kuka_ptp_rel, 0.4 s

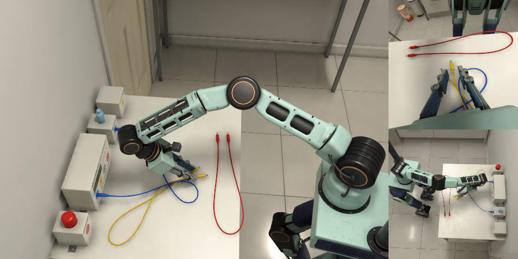R joints -163 -72 -130 64 -49 105 5, 504 -10 45, -57 -28 -77, -44 90 0, 30. Torso joints 361. Base. Camera 295 728 1184, 17 -62 -77, -96 -27 1

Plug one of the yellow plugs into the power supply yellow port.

PTP_REL {A1 2.86, A2 0.52, A3 -0.10, A4 5.94, A5 -0.77, A6 -3.29, A7 1.34}
